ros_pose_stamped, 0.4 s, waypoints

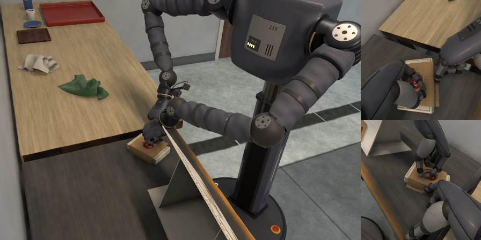R 303 -229 799, -6 33 -94, 98 19 0, 65, tips 15 -8 124, 16 101 124, 6 44 74, -10 40 66, -22 39 60. L 384 -189 824, -26 0 -96, -60 78 16, 0, tips 18 -44 119, 17 -58 122, 7 -43 70, -10 -40 62, -21 -39 56. Camera 1034 526 1639, -59 -55 -59, -72 69 7
right_pose: {position: {x: 0.3030, y: -0.2292, z: 0.7995}, orientation: {x: -0.627, y: -0.759, z: -0.111, w: 0.133}}
right_gripper: {position: 0.0653}
right_thumb: {thumb_x: 0.0151, thumb_y: -0.0079, thumb_z: 0.1243}
right_index: {index_x: 0.0158, index_y: 0.1012, index_z: 0.1245}
right_middle: {middle_x: 0.0061, middle_y: 0.0436, middle_z: 0.0740}
right_ring: {ring_x: -0.0098, ring_y: 0.0402, ring_z: 0.0661}
right_little: {little_x: -0.0216, little_y: 0.0390, little_z: 0.0598}
left_pose: {position: {x: 0.3837, y: -0.1891, z: 0.8241}, orientation: {x: 0.325, y: -0.936, z: -0.044, w: 0.126}}
left_gripper: {position: 0.0000}
left_thumb: {thumb_x: 0.0176, thumb_y: -0.0440, thumb_z: 0.1186}
left_index: {index_x: 0.0167, index_y: -0.0582, index_z: 0.1221}
left_middle: {middle_x: 0.0066, middle_y: -0.0435, middle_z: 0.0699}
left_ring: {ring_x: -0.0100, ring_y: -0.0403, ring_z: 0.0621}
left_little: {little_x: -0.0207, little_y: -0.0393, little_z: 0.0562}

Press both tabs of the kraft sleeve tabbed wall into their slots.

right_pose: {position: {x: 0.3091, y: -0.2287, z: 0.7990}, orientation: {x: -0.628, y: -0.759, z: -0.110, w: 0.132}}
right_gripper: {position: 0.0679}
right_thumb: {thumb_x: 0.0151, thumb_y: -0.0080, thumb_z: 0.1243}
right_index: {index_x: 0.0149, index_y: 0.1060, index_z: 0.1228}
right_middle: {middle_x: 0.0061, middle_y: 0.0436, middle_z: 0.0741}
right_ring: {ring_x: -0.0098, ring_y: 0.0402, ring_z: 0.0662}
right_little: {little_x: -0.0214, little_y: 0.0390, little_z: 0.0599}
left_pose: {position: {x: 0.3792, y: -0.1876, z: 0.8167}, orientation: {x: 0.323, y: -0.936, z: -0.052, w: 0.128}}
left_gripper: {position: 0.0016}
left_thumb: {thumb_x: 0.0156, thumb_y: -0.0341, thumb_z: 0.1232}
left_index: {index_x: 0.0156, index_y: -0.0597, index_z: 0.1238}
left_middle: {middle_x: 0.0066, middle_y: -0.0435, middle_z: 0.0658}
left_ring: {ring_x: -0.0099, ring_y: -0.0408, ring_z: 0.0584}
left_little: {little_x: -0.0208, little_y: -0.0396, little_z: 0.0535}
